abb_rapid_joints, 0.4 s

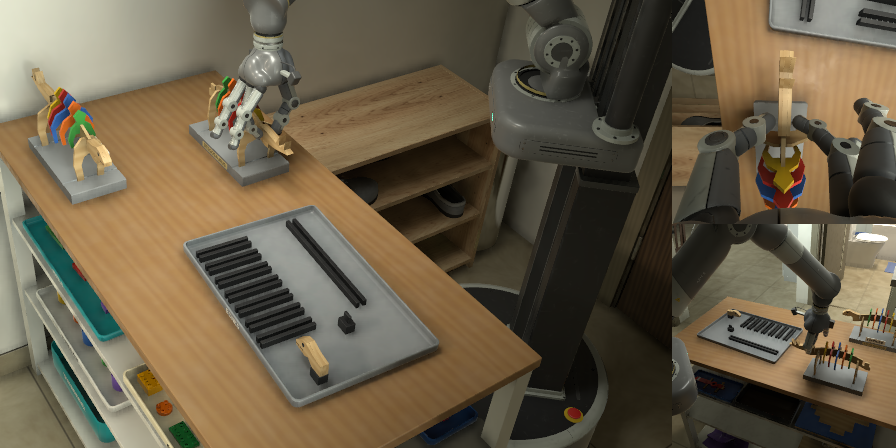R joints -1 39 5 96 -7 56 -56, 624 86 133, -5 15 -99, 76 65 6, 22, tips 0 -24 175, 30 99 174, 0 22 178, -30 105 172. Torso joints 790. Camera 418 1649 1127, 2 -79 -62, -99 -10 9
MoveAbsJ [-0.7,38.6,4.9,95.9,-7.5,56.3,-56.3], vmax, fine, tool0;
g_MoveTo 22.4;
Set_thumb [0.0,-23.8,175.4];
Set_index [30.3,98.6,174.0];
Set_middle [0.0,21.9,178.0];
Set_ring [-30.3,105.3,171.9];
Set_torso [789.8];

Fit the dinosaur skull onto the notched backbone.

MoveAbsJ [-3.1,32.6,5.1,96.4,-9.5,61.6,-54.5], vmax, fine, tool0;
g_MoveTo 28.9;
Set_thumb [0.0,-27.2,175.7];
Set_index [30.3,122.9,158.4];
Set_middle [0.0,25.1,178.4];
Set_ring [-30.3,122.6,159.3];
